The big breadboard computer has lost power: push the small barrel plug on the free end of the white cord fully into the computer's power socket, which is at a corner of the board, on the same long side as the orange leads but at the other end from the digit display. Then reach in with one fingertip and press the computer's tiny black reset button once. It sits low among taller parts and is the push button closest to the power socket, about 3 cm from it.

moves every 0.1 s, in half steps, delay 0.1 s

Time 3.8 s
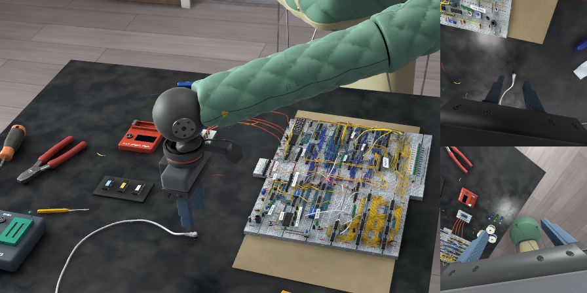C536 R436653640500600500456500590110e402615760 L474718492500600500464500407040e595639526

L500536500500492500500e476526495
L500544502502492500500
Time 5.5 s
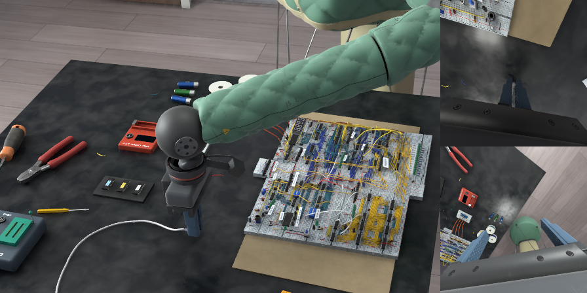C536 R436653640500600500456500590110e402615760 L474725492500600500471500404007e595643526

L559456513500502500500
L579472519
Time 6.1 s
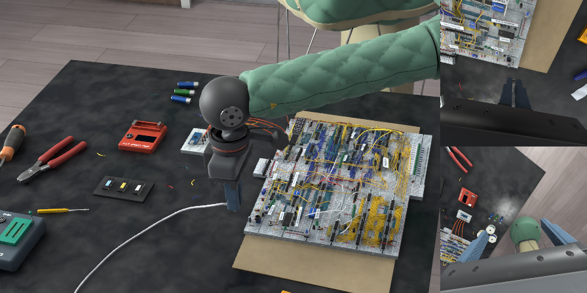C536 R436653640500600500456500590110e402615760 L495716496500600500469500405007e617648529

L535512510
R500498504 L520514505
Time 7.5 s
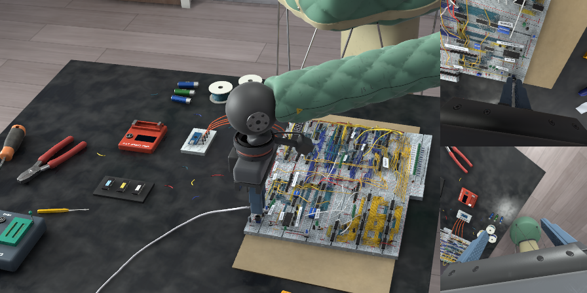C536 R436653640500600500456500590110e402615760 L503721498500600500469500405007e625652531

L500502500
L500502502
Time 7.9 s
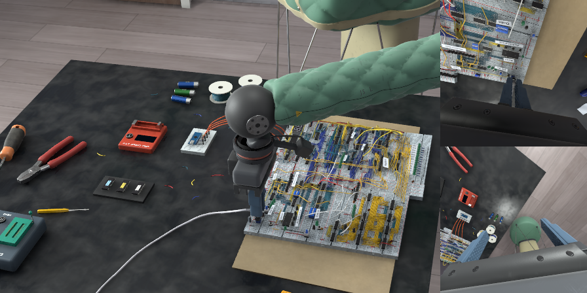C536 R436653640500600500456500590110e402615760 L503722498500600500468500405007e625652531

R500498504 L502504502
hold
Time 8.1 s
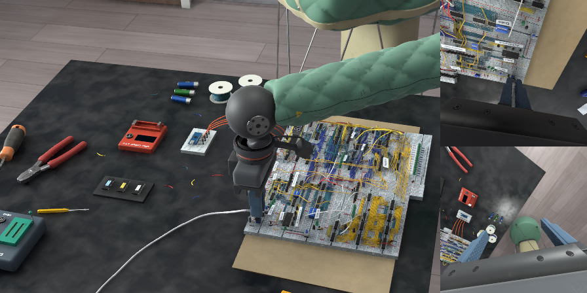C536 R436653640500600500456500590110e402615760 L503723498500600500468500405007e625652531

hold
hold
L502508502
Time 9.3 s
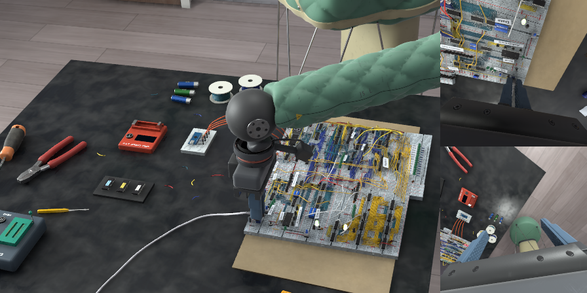C536 R436653640500600501456500590110e402615760 L503724498499600500468500405007e624651531

hold
hold
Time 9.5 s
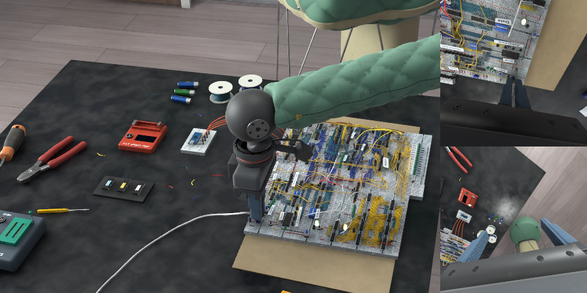C536 R436653640500600501456500590110e402615760 L503724498500600501468500405007e625651531

L504494504498500500521
hold
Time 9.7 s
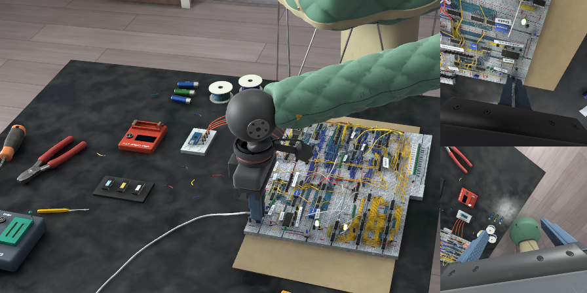C536 R436653640500600500456500590110e402615760 L503724498499600501468500405007e625651531

L504484502500500498500
L504474500
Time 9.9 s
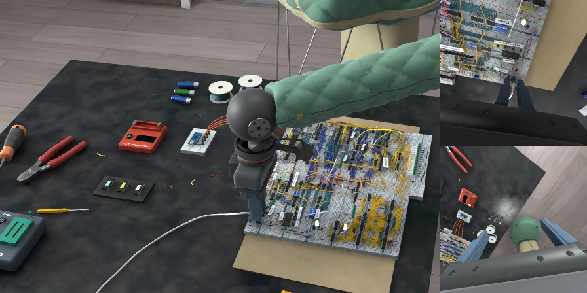C536 R436653640500600500456500590110e402615760 L503724498499600500468499405026e625652531

R500498502 L510476492
L519484481
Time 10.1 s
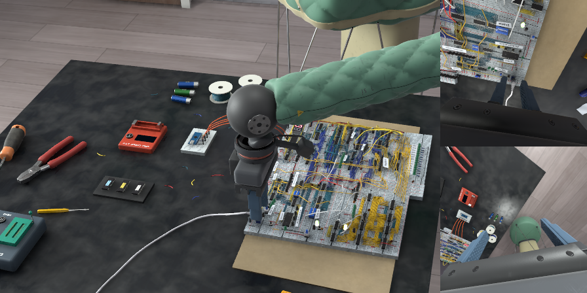C536 R436653640500600500456500590110e402615760 L504721498500600500468500405028e625651531

L521490479
L515496485
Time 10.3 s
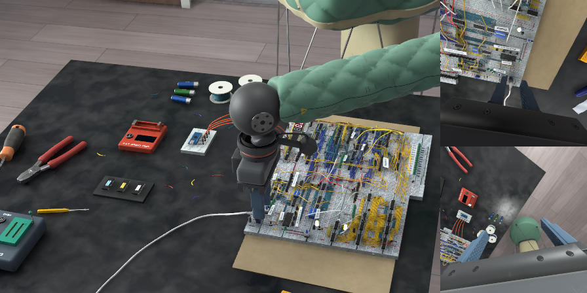C536 R436653640500600500456500590110e402615760 L505720496500600500468500405028e627652532

L510500492
L504500498
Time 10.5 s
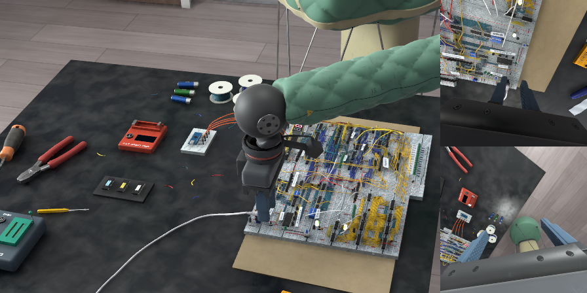C536 R436653640500600500456500590110e402615760 L507720494500600500468500405028e628652532

hold
hold
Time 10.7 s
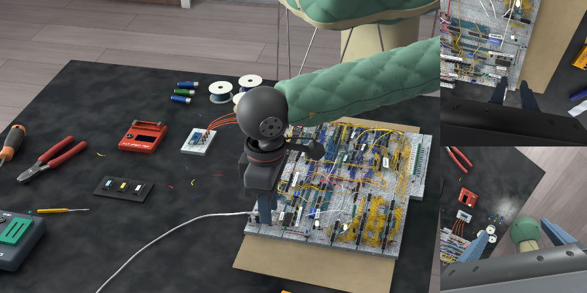C536 R436653640500600500456500590110e402615760 L508720493500600500468500405028e628652532

hold
L500510498
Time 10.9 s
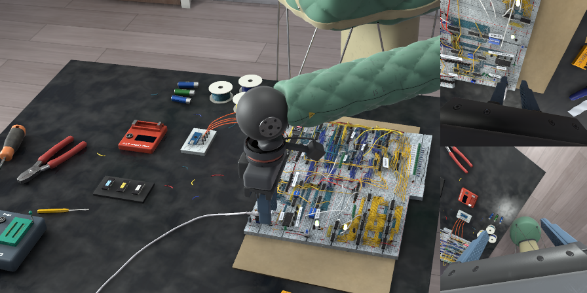C536 R436653640500600500456500590110e402615760 L507720493500600500468500405028e628652532

L498522492
L498524494500498500500
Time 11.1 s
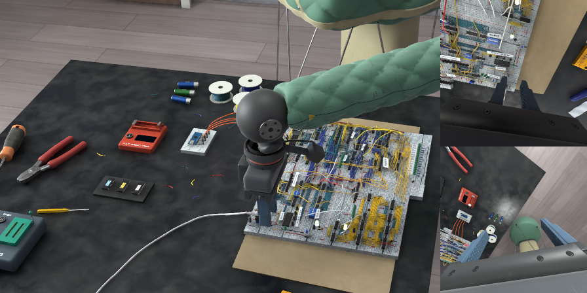C536 R436653640500600500456500590110e402615760 L507722492500600500468500405028e627652532

L500518500
L502512502
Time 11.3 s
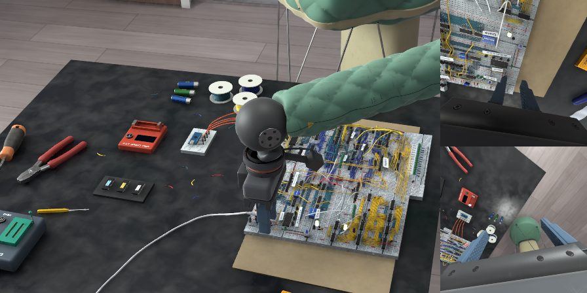C536 R436653640500600500456500590110e402615760 L507725492500600500468500405028e626652532

L502508502
L502506502
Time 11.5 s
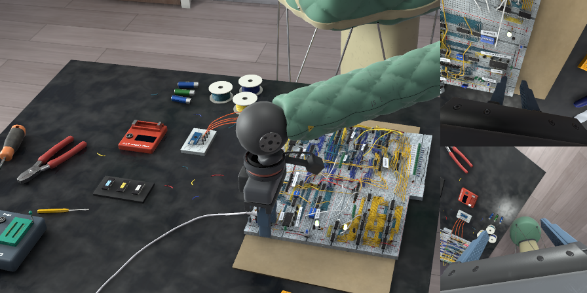C536 R436653640500600500456500590110e402615760 L507727491500600500469500405028e626652532

L502506502
hold
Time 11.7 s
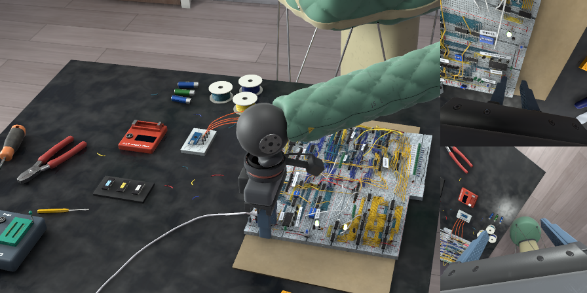C536 R436653640500600500456500590110e402615760 L507727491500600500469500405028e626653531

hold
L500482502
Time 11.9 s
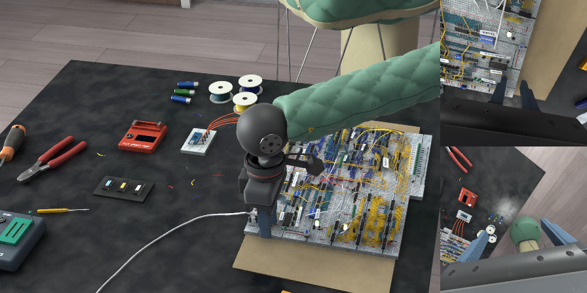C536 R436653640500600500456500590110e402615760 L507728491500600500469500405028e626653531

L502456504500500500507
L502426506
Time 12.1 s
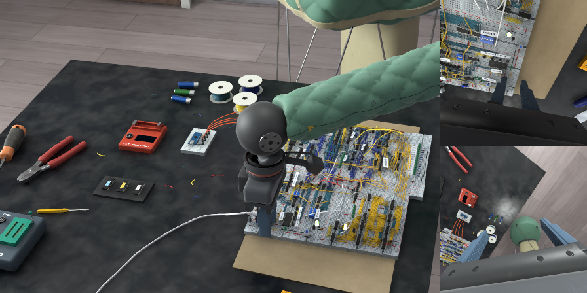C536 R436653640500600501456500590110e402615760 L507725491500600501469500405028e626653531

L502408508498500500516
L505408514
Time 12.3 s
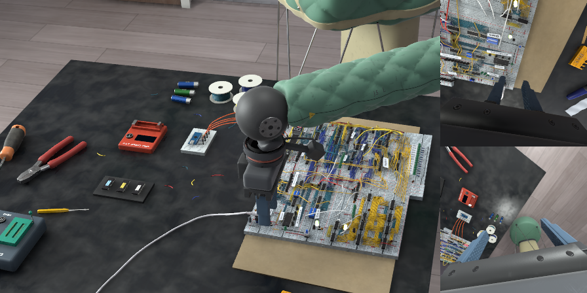C536 R436653639500600501456500590110e402615760 L507717492500600500469500405045e627652532

L505410522500500500515
L507418530
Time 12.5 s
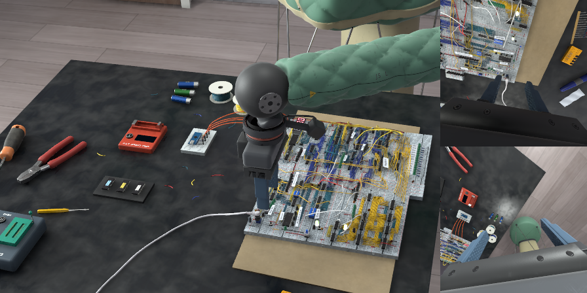C536 R436653640500600500456500590110e402615760 L508707493500600500469500405060e629652532

L510428534500500500515
L510438534
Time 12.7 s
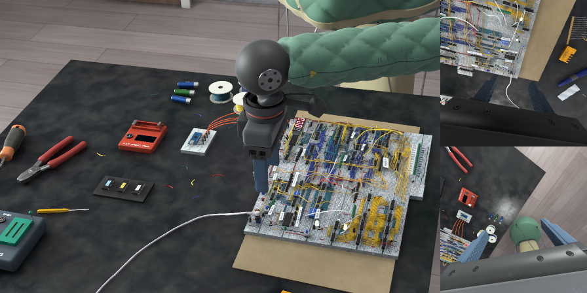C536 R436653640500600500456500590110e402615760 L508699497500600500469500405075e630652533

L509454530
L505474518
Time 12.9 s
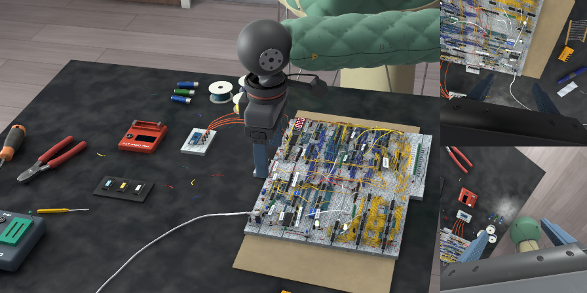C536 R436653640500600500456500590110e402615760 L509693500499600500469500405080e631652533

hold
hold
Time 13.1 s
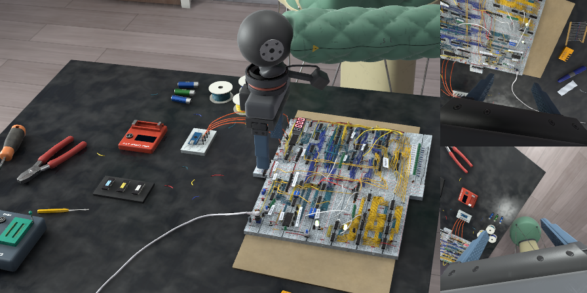C536 R436653640500600500456500590110e402615760 L510691501500600500469500405080e632652533

hold
L502496504
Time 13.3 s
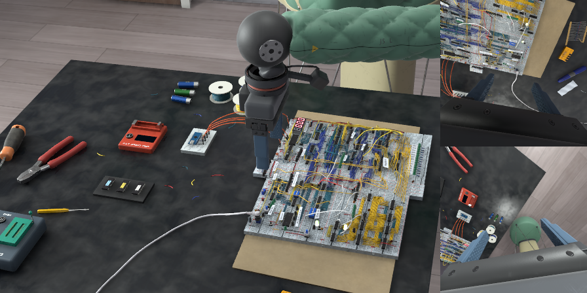C536 R436653640500600500456500590110e402615760 L510691501500600500469500405080e632652533

hold
hold
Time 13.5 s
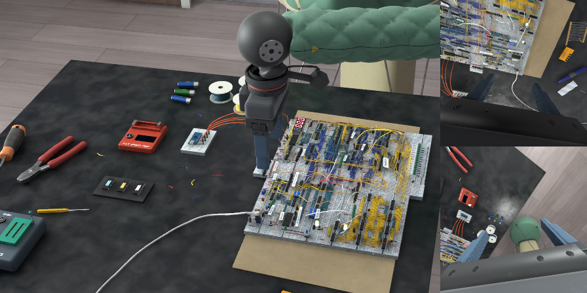C536 R436653640500600500456500590110e402615760 L510691501500600500469500405080e632652533

hold
hold
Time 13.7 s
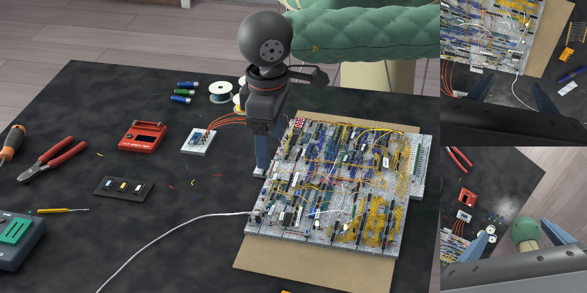C536 R436653640500600500456500590110e402615760 L510691501500600500469500405080e632652533

hold
hold
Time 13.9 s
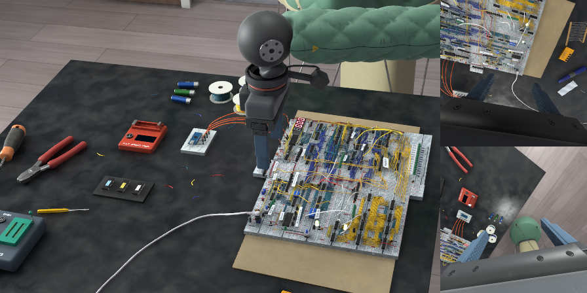C536 R436653640500600500456500590110e402615760 L510691501500600500469500405080e632652533

hold
hold
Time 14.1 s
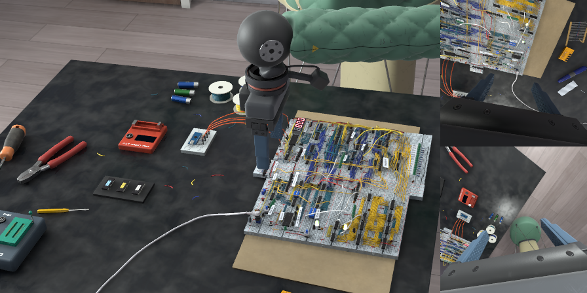C536 R436653640500600500456500590110e402615760 L510691501500600500469500405080e632652533

hold
hold
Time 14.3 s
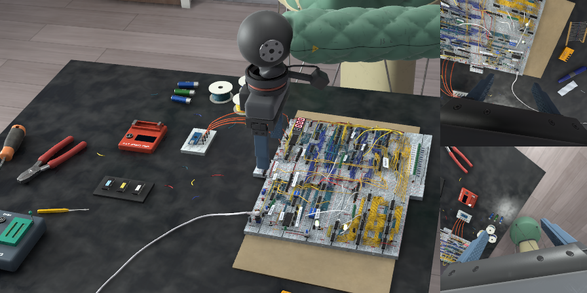C536 R436653640500600500456500590110e402615760 L510691501500600500469500405080e632652533

done
